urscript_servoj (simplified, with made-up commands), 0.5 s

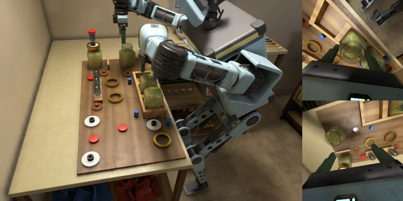R joints 124 52 -65 106 100 -115 57, 475 -286 241, 0 0 -100, 1 100 0, 110. L joints 140 6 -96 106 -73 81 -54, 377 -47 149, 1 1 -100, -47 88 0, 81. Torso joints 355. Base. Camera 595 833 735, -20 -74 -64, -97 22 5
right: servoj([2.1623, 0.9138, -1.1386, 1.8463, 1.7469, -2.0128, 0.9930])
right: rq_move(0)
left: servoj([2.4489, 0.1070, -1.6772, 1.8575, -1.2668, 1.4200, -0.9389])
left: rq_move(66)
set_torso([0.355])
set_base([0.000, 0.000, 0.0000])

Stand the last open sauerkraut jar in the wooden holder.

right: servoj([2.2088, 1.1059, -1.2903, 1.9451, 1.7507, -1.8884, 0.8875])
right: rq_move(60)
left: servoj([2.4832, 0.2006, -1.6127, 1.8202, -1.2087, 1.5188, -1.1306])
